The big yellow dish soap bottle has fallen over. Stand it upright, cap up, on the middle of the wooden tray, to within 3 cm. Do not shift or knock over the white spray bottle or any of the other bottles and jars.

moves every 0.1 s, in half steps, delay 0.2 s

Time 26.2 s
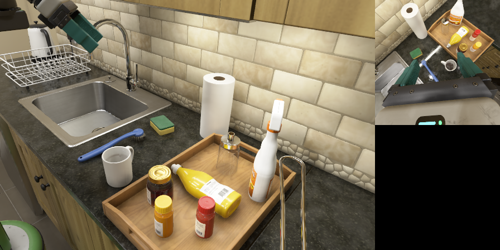C531 R448538410566575510519497402094e358563399

hold
R512512496500504500500
R532530489501512502500
R554550479501522502500
R572566473501528502500
R582574473501530502500
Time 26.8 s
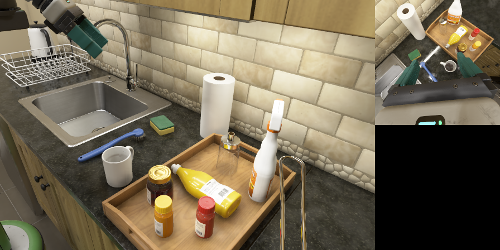C531 R452542409566575507513497401094e360565399

R585574473501530502500
R585572473503530500500
R585574473503530500500
R585574473503530500500
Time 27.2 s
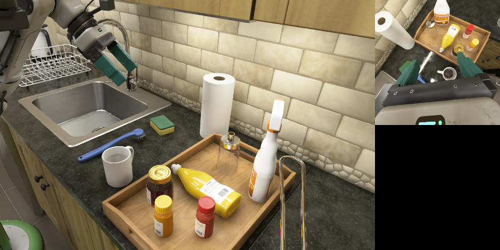C531 R469557403565576493492498400094e371573397

R584574475501530502500
R582574473501530502500
R581576471501530502500
R579578468503530500500
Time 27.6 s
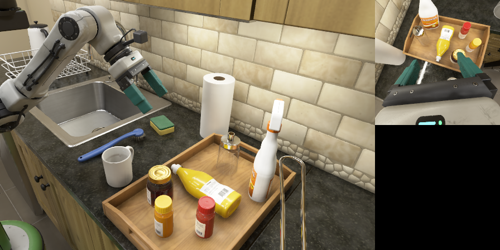C531 R487573398561577480470499405094e383579395

R576578468503532500500
R570578467503532500500
R563576467501530502500
R550568470501526502500
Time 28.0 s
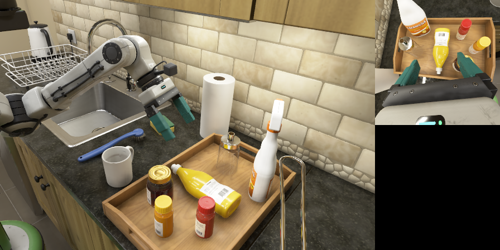C531 R503589391554578468449500414094e394580394

R537556472503522500500
R523540480503516500500
R515524486500510500500
R506512495500504500500
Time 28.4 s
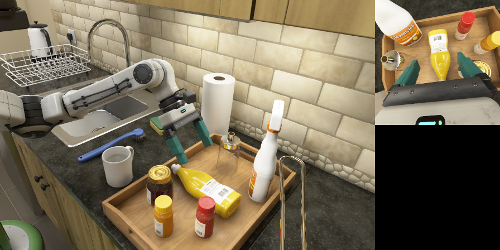C531 R513603385546579459434500425094e404580393

hold
R500500500
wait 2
R510512490
R522528479
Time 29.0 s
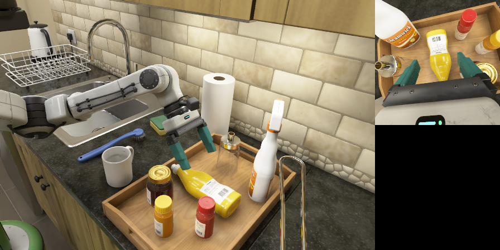C531 R514605384545579458432500427094e406580392

R530548467
R532558466
R530562467
R527560472
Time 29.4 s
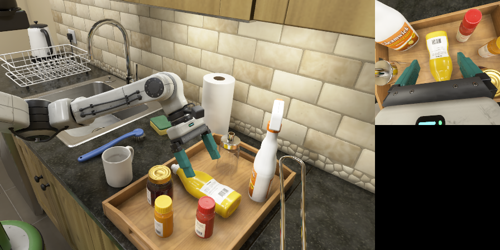C531 R518611380545579458432500427094e409582390

R520554480
R513546488
R508534494
R504524495
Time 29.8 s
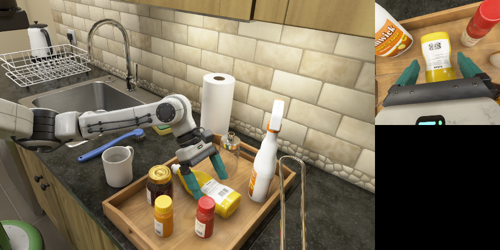C531 R524623374545579458432500427094e413586385

hold
R500502500
hold
R501500502500500500492
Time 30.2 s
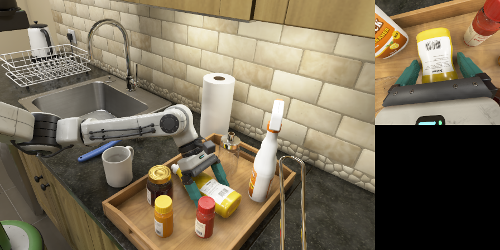C531 R525629373545579458432500427094e414587383

R500500500
R500500500500500500492
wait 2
R500498500500500500492
hold
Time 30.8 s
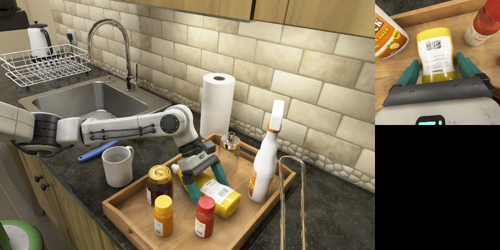C531 R525629373545579458432500427087e414587383

R500498500500500500492
hold
hold
hold
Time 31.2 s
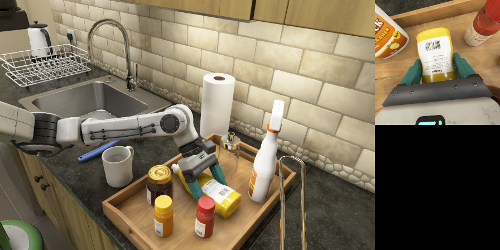C531 R525629373545579458432500427077e414587383

R500500500500500500492
hold
hold
R500470500498500497500
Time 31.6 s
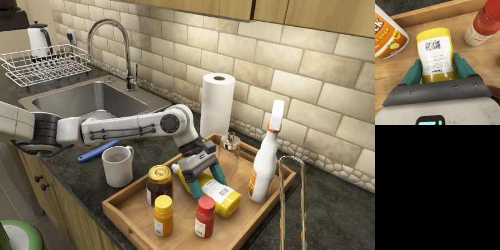C531 R525629373545579458432500427077e414587383

R502438499494498495500
R501404502491494494500
R498386501487488500500
R497376502481480504500
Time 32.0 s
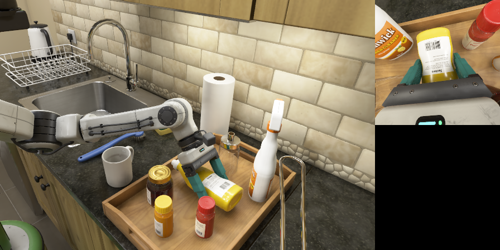C531 R525621373547577456433499426077e413586384

R496378505476474508500
R496394505473474510500
R499412506472472513500
R500448503467462522500
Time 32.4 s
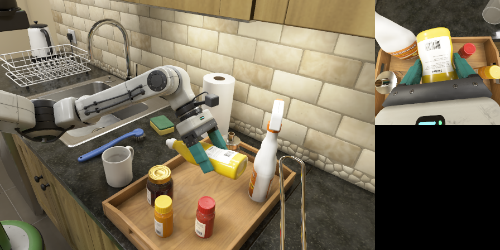C531 R525597374551572453445486418077e413581389

R498478501461450532500
R498496501454440542500
R500498500448432547500
R500498500446428551500
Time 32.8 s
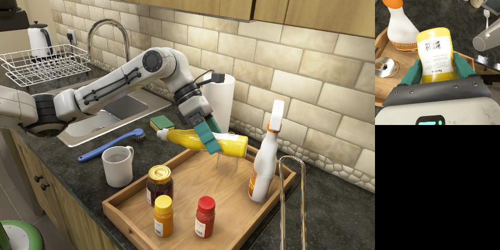C531 R525588374553570452477457413077e414578391

R500498500446428551500
R498496501444428549500
R497498500444428549500
R499498498444428549500
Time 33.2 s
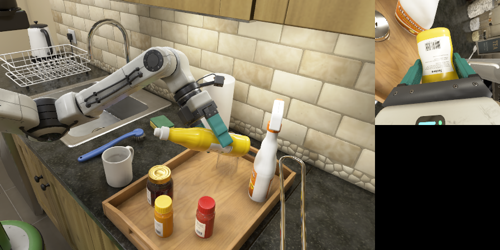C531 R525588374553570452538430440077e416580389

R500498500444428549500
R498498501446428551500
R498496501446430551500
R500496500449434546500
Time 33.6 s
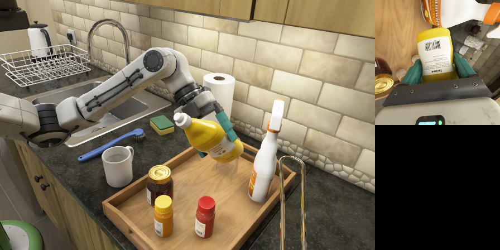C531 R525588374553570451579439499077e417583386

R498502501456442538500
R497524502463456528500
R496548505469468518500
R498570507471472512500
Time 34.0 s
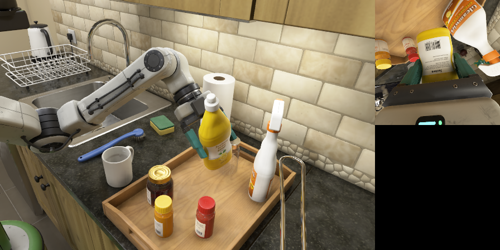C531 R525589374553569451582473551077e419585384

R498578507473474510500
R497572502476480508500
R498554501482486506500
R500528500490492503500
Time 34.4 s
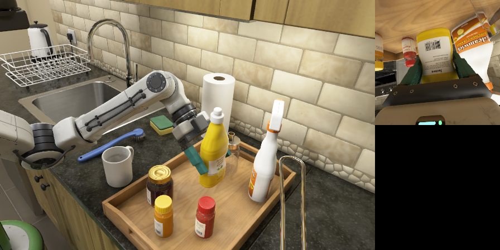C531 R524604376556564448571494570077e416592377

hold
hold
hold
hold
hold
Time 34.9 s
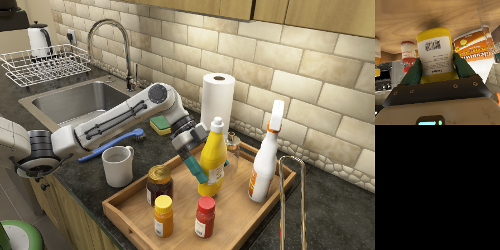C531 R524610376558562447568500573077e414595373

hold
R498496501
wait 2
R498512501
R498526501
R499528498e492506496
R499518498499500498500
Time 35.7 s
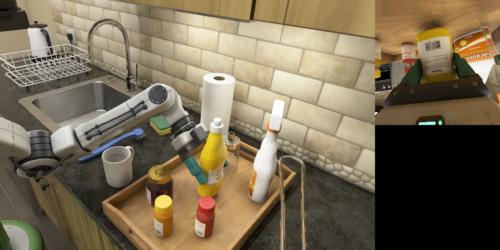C531 R524611376558562447568500573077e414595373

R498510501
R498506501
hold
hold
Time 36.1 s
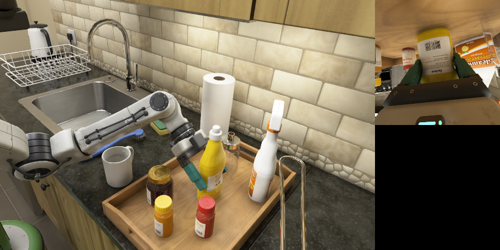C531 R524616376558561447568500573077e413596372

hold
R500500500
R500502500
R498502501
hold
hold
R500506500501500502518
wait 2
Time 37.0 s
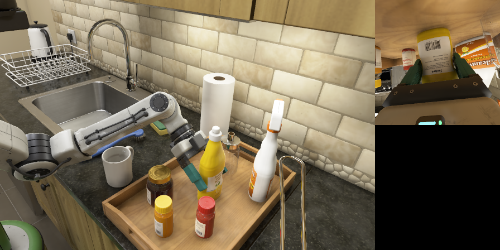C531 R524616376558561446568499573077e413597372

hold
hold
hold
hold
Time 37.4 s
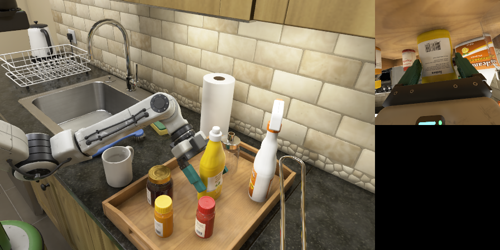C531 R524617376558562447568500573089e413597372

hold
R492490506
R480478517
R465460534
R449442546
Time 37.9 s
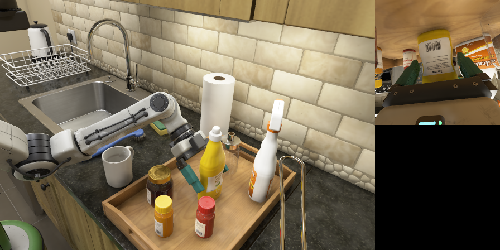C531 R523616376558562447568500573094e413597372

R439430556
R438426557
R444430549
R454438542
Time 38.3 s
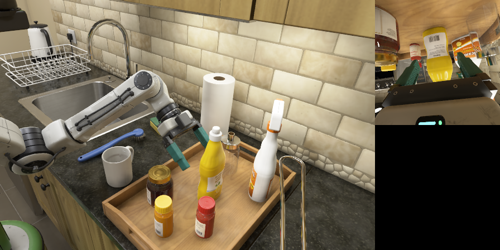C531 R513604386558562447568499574094e408595376

R469458528
R485480514
R496494501
hold
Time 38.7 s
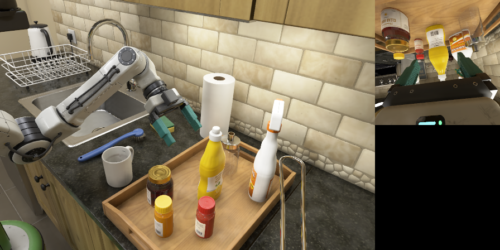C531 R504593394558562447568499573094e405591382

hold
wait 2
R502502499
hold
hold
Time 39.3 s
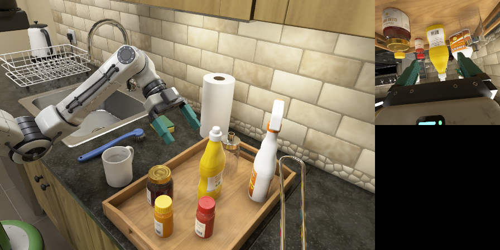C531 R504592394558562447568500573094e404591382

hold
hold
hold
hold
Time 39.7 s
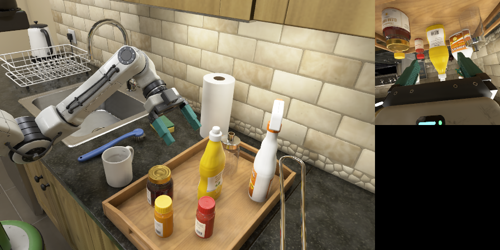C531 R504593394558562447568500573094e404591382

hold
hold
hold
hold
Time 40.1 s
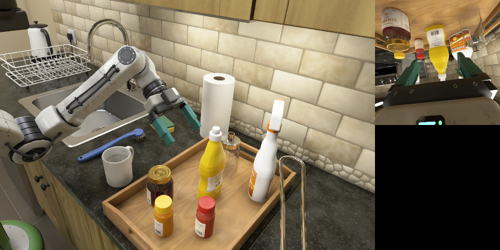C531 R504593394558562447568500573094e404591382

done
